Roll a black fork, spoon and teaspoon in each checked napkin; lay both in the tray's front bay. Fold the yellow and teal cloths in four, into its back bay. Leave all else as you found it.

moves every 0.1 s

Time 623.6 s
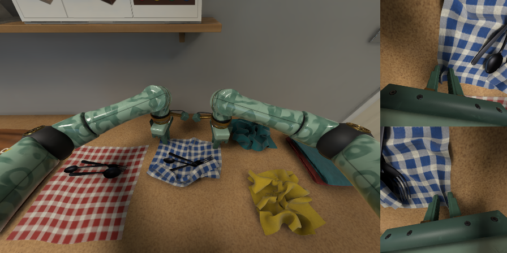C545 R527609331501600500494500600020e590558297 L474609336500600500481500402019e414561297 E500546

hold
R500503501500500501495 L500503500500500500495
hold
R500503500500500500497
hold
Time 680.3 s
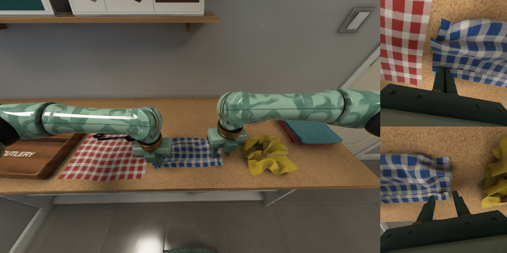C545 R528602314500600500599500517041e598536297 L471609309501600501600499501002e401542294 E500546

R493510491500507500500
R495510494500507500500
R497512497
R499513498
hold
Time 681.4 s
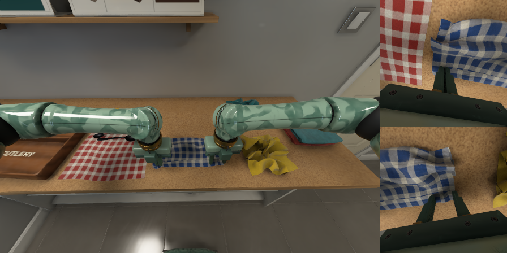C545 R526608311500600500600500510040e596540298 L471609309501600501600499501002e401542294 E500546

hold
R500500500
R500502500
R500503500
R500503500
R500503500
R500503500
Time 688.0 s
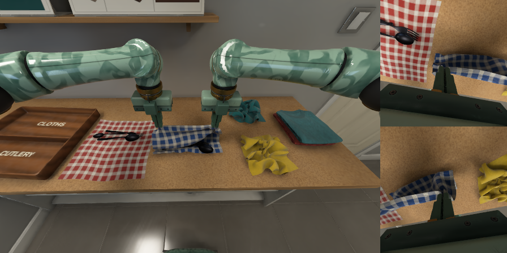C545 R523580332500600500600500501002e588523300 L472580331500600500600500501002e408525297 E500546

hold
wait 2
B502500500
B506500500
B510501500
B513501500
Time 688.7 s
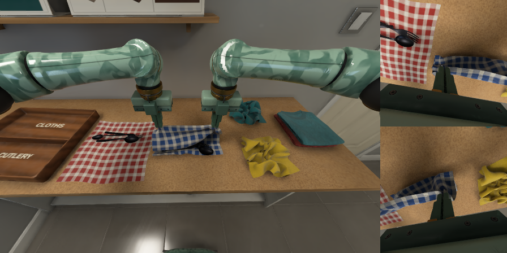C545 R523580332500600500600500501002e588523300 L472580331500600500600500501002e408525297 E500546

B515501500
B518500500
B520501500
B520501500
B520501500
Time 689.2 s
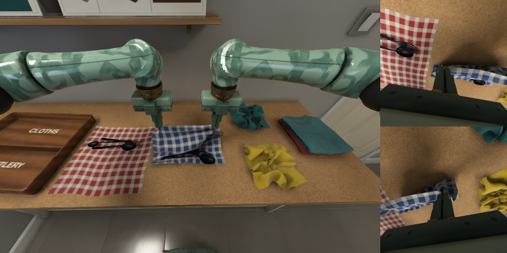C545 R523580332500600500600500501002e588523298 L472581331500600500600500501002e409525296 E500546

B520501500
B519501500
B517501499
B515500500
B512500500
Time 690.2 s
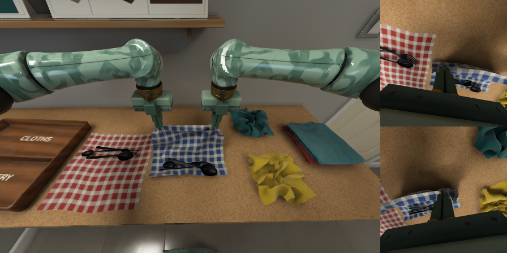C545 R523580332500600500600500501002e588523300 L472581331500600500600500501002e408525297 E500546

hold
R500500501 L500500501
R501504506502500500500 L501504507502500500500
R501510514503500500500 L502509514503500500500
R501514519504500500500 L502513519504500500500
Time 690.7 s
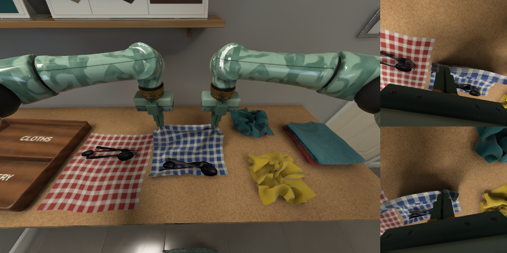C545 R523583336500600502600500501002e588525300 L473583335500600502600500501002e410526298 E500546

R501515521505500500500 L502515521505500500500
R501516522506500500500 L502516523506500500500
R501517523506500500500 L502517524506500500500
R501518525507500500500 L501518525507500500500
R500519525507500500500 L500519525507500500500
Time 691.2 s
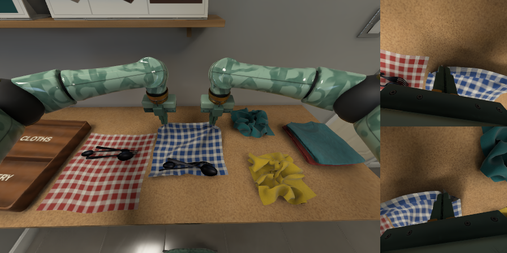C545 R524592348500599512600500501002e585532302 L474592348500599512600500501002e413534300 E500546

R500519524507500500500 L499519524508500500500
R500519523507500500500 L499519523507500500500
R500519522507500500500 L500519521506500500500
R499518519505500500500 L501519519505500500500
R500517516504500500500 L500518516504500500500
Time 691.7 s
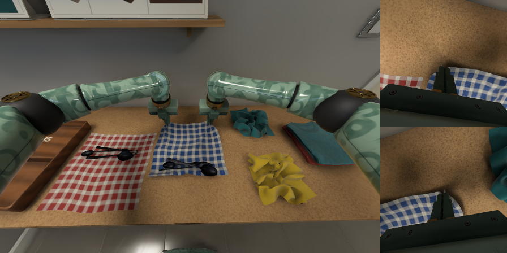C545 R523602358500598521600500501002e581540303 L473602358499598521600501501002e417542301 E500546

R500515514503500501500 L500515514504500499500
R500509508 L500508508
R500503502501500500500 L500503502501500500500
hold
L500499499
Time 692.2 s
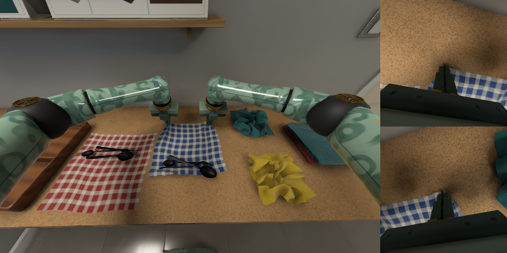C545 R523606362500597524600500501002e579543303 L473606362500597524600500501002e419545302 E500546

R500499500
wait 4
R500499499
hold
hold
hold
R500503500497501500500 L500503500496500500500
R500506500494501500500 L500506500493501500500
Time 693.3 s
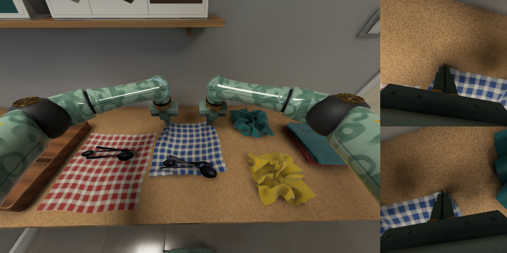C545 R523606362500597522600500501002e579543304 L473607362500597522600500501002e420545302 E500546

R500506500495500500500 L500505500494500500500
R500502500498500500500 L500503498498500500500
hold
hold
hold
hold
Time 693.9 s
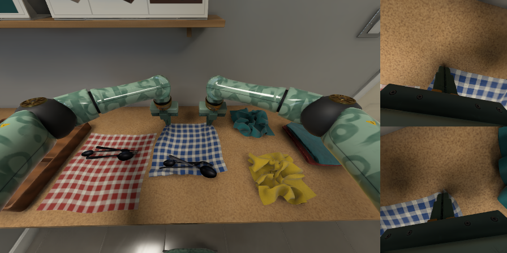C545 R524608362500598518600500501002e577544304 L473608362500598518600500501002e421546302 E500546

hold
R500501499
L500501500
hold
R501501500500500500510 L499500500500500500510
R502501500500500500506 L498500499500500500506
R503499500 L497499499
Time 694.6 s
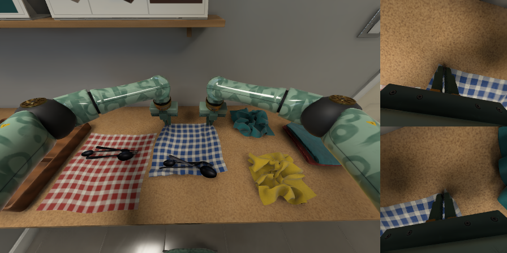C545 R524608362500598518600500500006e577544304 L473608362500598517600500501006e421546302 E500546

R503498499500500500506 L497499499500500500506
R503498499500500500513 L496499500500500500513
R503499499 L496499500
R503499499500500500506 L497499500500500500506
R503499499 L497499499
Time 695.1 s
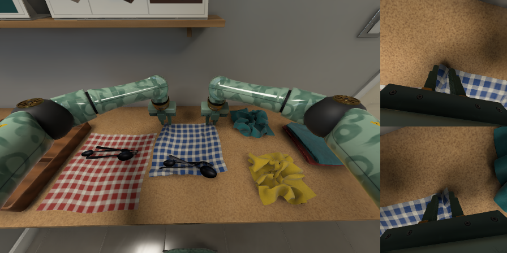C545 R526608362500598518600500500025e579544303 L471608362500598517600500501025e420546302 E500546

R504499500500500500507 L497499499500500500506
R504500500 L497499499
R503500499500500500506 L497499500500500500507
R503500499 L496499500
R503499500
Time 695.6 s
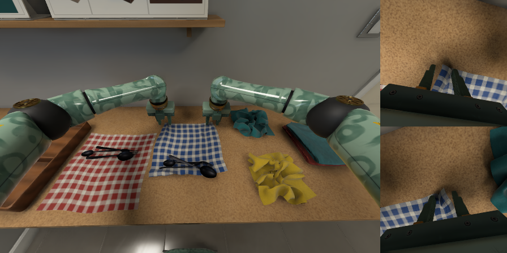C545 R528608362500598518600500500038e580544303 L469608362500598517600500501038e419546301 E500546

R501500500
R500501500 L500500499
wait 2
R500499499
hold
R500492498499500500500 L500492498
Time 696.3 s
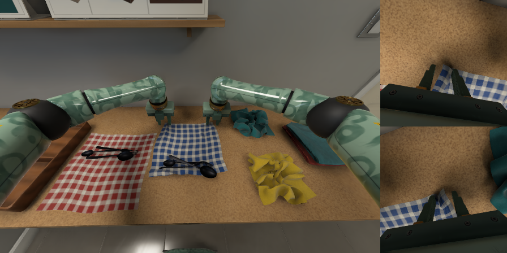C545 R528609363500598518600500500038e580545303 L469608362500598517600500501038e418546301 E500546

R500481496498499500500 L499481496498500500500
R500474493498499500497 L499474494497501500503
R499475491497500500500 L500476492497503500500
R498480488497500500500 L500482490498507501500
R498484486497500500500 L498486488498512502500
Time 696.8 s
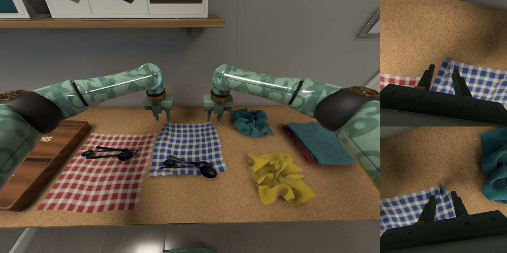C545 R527598359500599514600500501035e581539303 L469598359500599514600500496041e416540301 E500546

R498487482498500500497 L498487485498515502500
R497488478498500500500 L499488482498517501500
R496489474498500500500 L499489480498517502500
R496490471498500500500 L499490478498518502500
R495491468497500500497 L499491476497518502500
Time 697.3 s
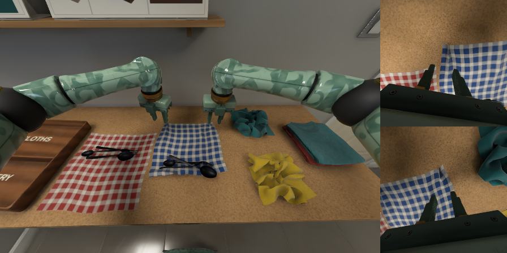C545 R526593349500599511600500501032e587533301 L468593351501599511595503469041e411538299 E500546

R495492466497500500500 L499492475497519502500
R494493465497500500500 L499493474498519502500
R495495465497500500500 L499495473498519502500
R495497466497500500496 L499497473497519502500
R494498467 L500498474497520502500
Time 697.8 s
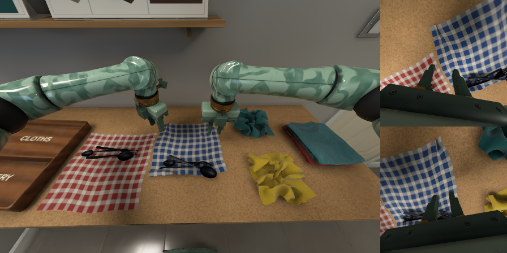C545 R523589330500600507600500501025e591529300 L468589336500600507577504436041e405536296 E500546

R495499469498500500500 L500500475498520501500
R495501469498500500500 L500500475498519501500
R495503470498500500500 L500501475498519501500
R495504471498500500500 L500501475498519501500
R496505471498499500497 L500502476499518500500
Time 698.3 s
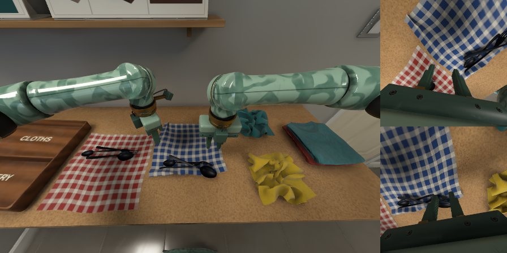C545 R521590314500600504600500501025e592526299 L468589323500600504549503413041e401537294 E500546

R495506472498499500500 L500503477499517500500
R495507473498500500500 L500504477498517501500
R496508474 L500504477498517501500
R496509475498500500500 L500505478499516501500
R496509476 L500505479499515500500
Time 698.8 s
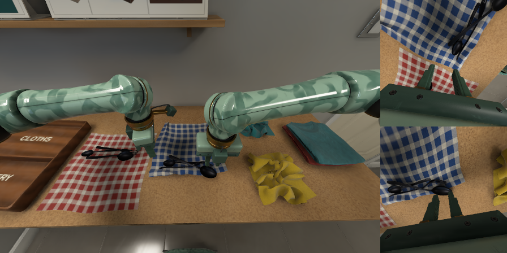C545 R519594302500600502600500501022e590527300 L468591313500600502523502403041e398540292 E500546

R496509477499500500497 L500505480499514500500
R496510478499500500500 L500506481499513500500
R497508484 L500505486499510501500
R499504492
hold
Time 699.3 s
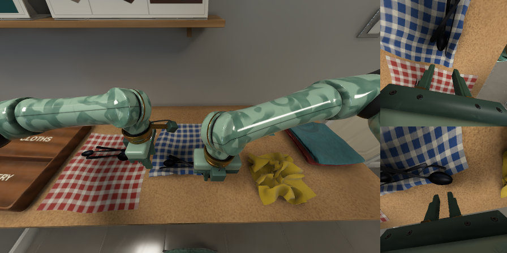C545 R517598292500600500600500501019e587528301 L468594304500600500501500400041e397542292 E500546

hold
hold
R500503500e501507500
R500508500499500500497
R499512500
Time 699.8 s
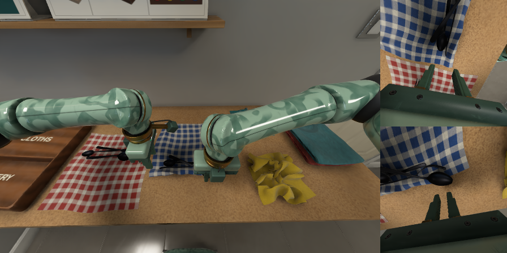C545 R517601292500600499600500501016e587531301 L468594304500600500501500400041e397542292 E500546

R499513500 L500500499
R500514500
R500514501
R500511504
R500506508
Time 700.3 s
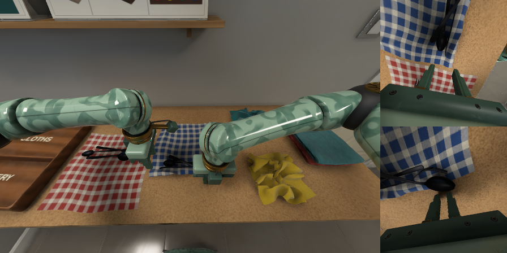C545 R517608293500600499600500501016e587536302 L468594304500600500501500400041e397542292 E500546

R500503512
R500501515
R500500517
R499499516
R499499514
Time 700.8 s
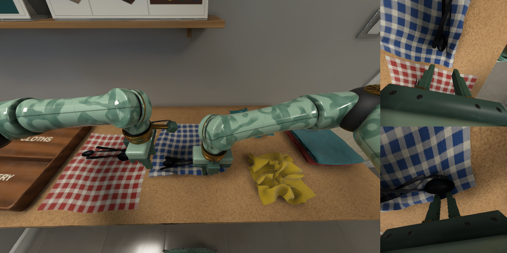C545 R516609301500600499600500501016e587537301 L468594304500600500501500400041e397542292 E500546

R499499512
R499499512501501500500
R499499510
R499499506
hold
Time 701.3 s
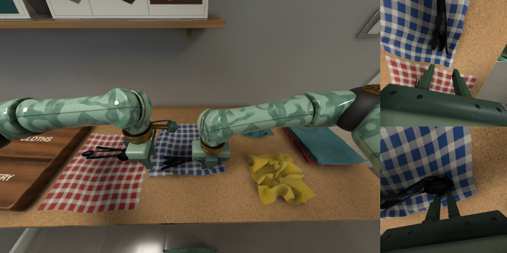C545 R516608306500600500600500501016e587537302 L468594304500600500501500400041e397542292 E500546

R500500500
hold
hold
hold
R501492496500500500503
R502484493500499500505
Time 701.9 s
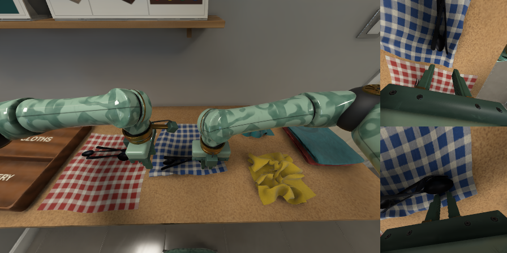C545 R516608306500600500600500501016e587537302 L468594304500600500501500400041e397542292 E500546

R503483494500496500500
R503487496500492500500
R504489499500488500500
R504490500501485500505
R505491500501484500500e506502498
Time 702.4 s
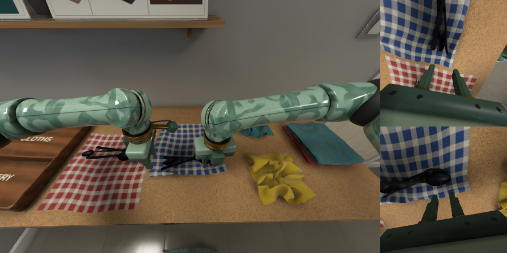C545 R518601304500600500599500514026e589533300 L468594304500600500501500400041e397542291 E500546

R506491500500483500503
R507492500500483500500
R508493500500482500500
R508494500500481499500
R508495500500481499505
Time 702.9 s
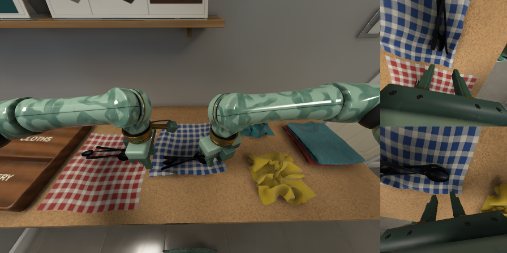C545 R522596305500600500588500547029e594533299 L468594304500600500501500400041e397542292 E500546

R507497500501481500500
R507498500501481500500
R507499501500481500500
R506499501500481500503
R505500501500481500500
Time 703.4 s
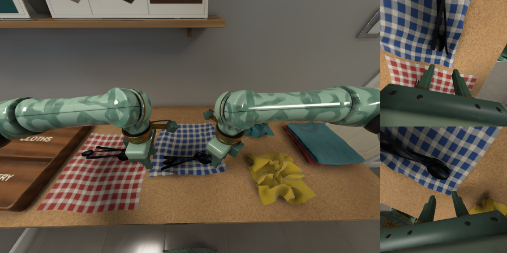C545 R525595305500600500569500572037e597535297 L468594304500600500501500400041e397542292 E500546

R506500501501481500500
R506500502501482500500e505509497
R505499502500482500500e504509498
R505500502500482499500
R504500502501483500503
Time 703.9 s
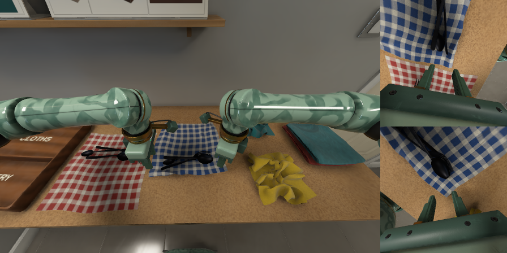C545 R528595306500600500541500591037e600539296 L468594304500600500501500400041e397542292 E500546

R504500501501484500500
R504500501500484500500
R504500502500485500500
R504501503500486500500
R503501502500487500500
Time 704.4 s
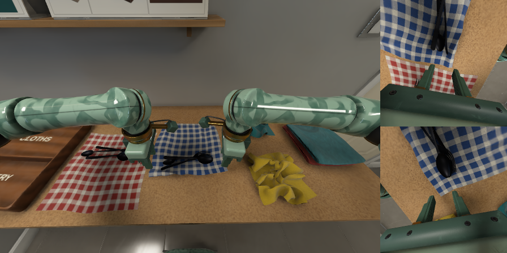C545 R530596307500600500510500599040e602542294 L468594304500600500501500400041e397542291 E500546

R503500502500488500503
R502500501501493500500
hold
hold
R500499499500500499500
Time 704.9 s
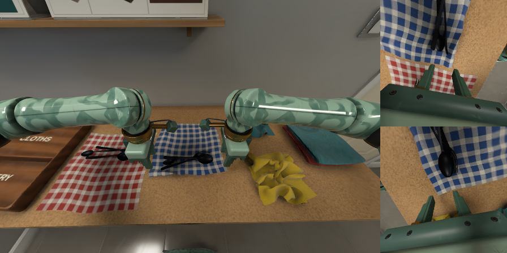C545 R531596308500600500499500600043e602543294 L468594304500600500501500400041e397542291 E500546

hold
R500500500500500500500
R500500500
hold
hold
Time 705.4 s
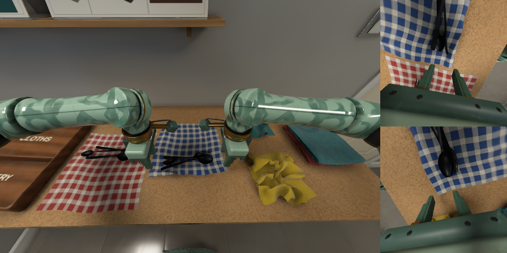C545 R531596308500600500499500600043e602543294 L468594304500600500501500400041e397542291 E500546

L503501495
L505503490
L507505487
L507506487
L506507487e505508502
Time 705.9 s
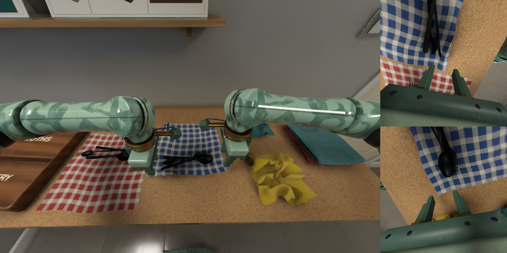C545 R531596308500600500499500600043e602543294 L471596299500600500501500400041e399543293 E500546

L506508488
L506509489
L505511490
L504512492
L503514494
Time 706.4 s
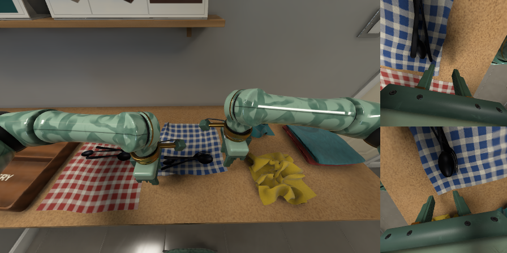C545 R531596308500600500499500600043e602543294 L473601294500600500501500400041e401547294 E500546

L502516495
L501516498
L501511504
L500505511
L500501514
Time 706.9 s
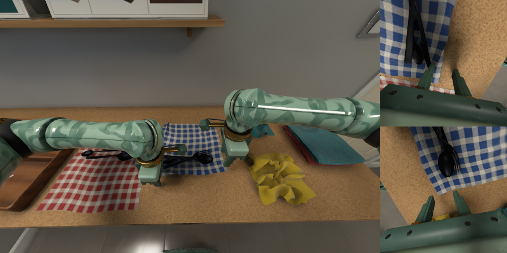C545 R531596308500600500499500600043e602543294 L474608296500600500501500400041e402552293 E500546

L498499514
L494497509
L489495504
L487496502
L489497503
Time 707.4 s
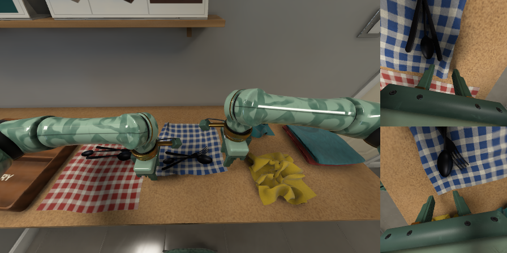C545 R531596308500600500499500600043e602543294 L470607300500600500501500400041e398551291 E500546

L491499507
L493499509
L496500506
hold
hold
L500499500
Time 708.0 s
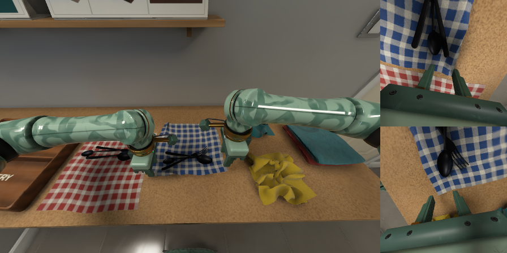C545 R531596308500600500499500600043e602543294 L467607303500600500501500400041e396551290 E500546

R499500499500499500497
R499504500500498500497 L500500500
R499510501500496500500 L500501500
R499514501500494500500 L501502500500501500500
R499515501500493500500 L501502500
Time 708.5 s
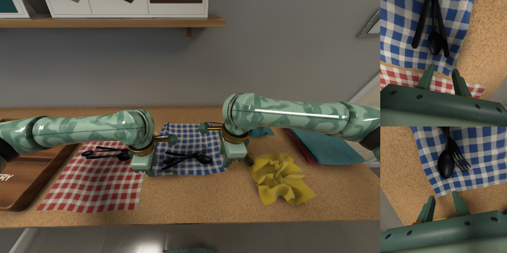C545 R530600308500600500493500600040e602546294 L467607303500600500501500400041e396552290 E500546

R500515500500495500500
R500515500 L500501500
R500514500 L500502500
R500512499e499513497
R500506499
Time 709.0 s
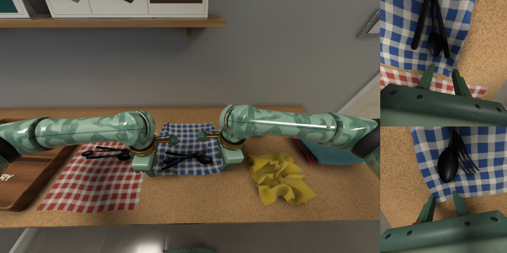C545 R530607308500600500489500599040e601552293 L467608303500600500500500400041e396552289 E500546

R500502500
R500500500
hold
hold
R500500499 L500500499
R500501499 L500502500
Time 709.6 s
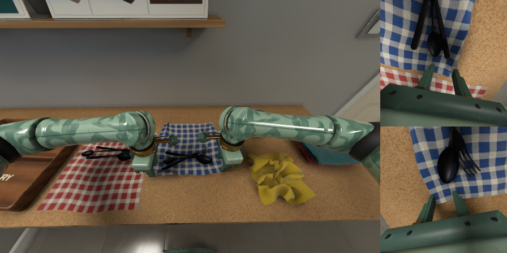C545 R530609309500600500489500599040e601553293 L467608303500600500500500400041e396553290 E500546

R500503500 L500503500
R500503500 L500502500
R500503499 L500502499
R500503499 L500502499
R500503500500500500495 L500502500500500500495
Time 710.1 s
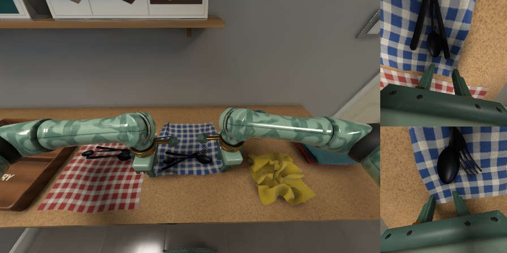C545 R530610309500600500489500599040e601554293 L467609304500600500500500400041e397553290 E500546

hold
L499502501500500500497
hold
R500502501
hold
R500503501501500500495 L500503502501500500496
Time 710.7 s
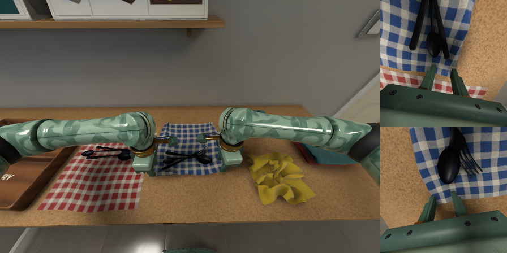C545 R530610309500600499489501599035e601554293 L467609304500600499500499400034e396553290 E500546

R500503502
R500502502 L499502502
hold
R500503502500500500495 L500502502500499500495
hold
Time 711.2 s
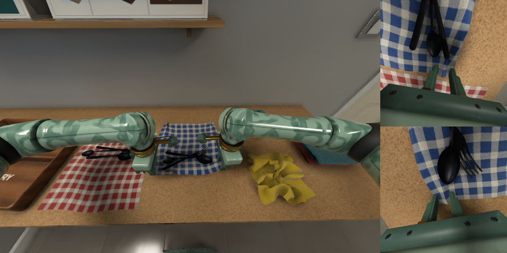C545 R530610309500600499489501599026e601554293 L467609304500600499500499400026e396553290 E500546

R500502502 L500502503
L499502502501500500500
R500503502501500500495 L499502502501500500495
hold
R500503502 L500503503
